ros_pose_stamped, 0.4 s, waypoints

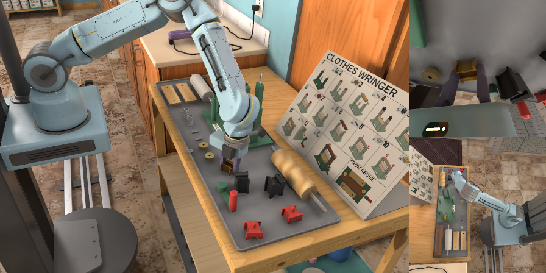R 497 -326 26, -1 0 -100, 50 -87 0, 33. Base. Camera 176 -967 644, 28 76 -58, 94 -34 1
pose: {position: {x: 0.4965, y: -0.3261, z: 0.0265}, orientation: {x: -0.967, y: -0.256, z: 0.003, w: 0.001}}
gripper: {position: 0.0333}
base: {forward: 0.0000, left: 0.0000, turn_left: 0.000}

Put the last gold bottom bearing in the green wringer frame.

pose: {position: {x: 0.4962, y: -0.3260, z: 0.0246}, orientation: {x: -0.967, y: -0.255, z: 0.001, w: 0.001}}
gripper: {position: 0.0441}
base: {forward: 0.0000, left: 0.0002, turn_left: 0.000}
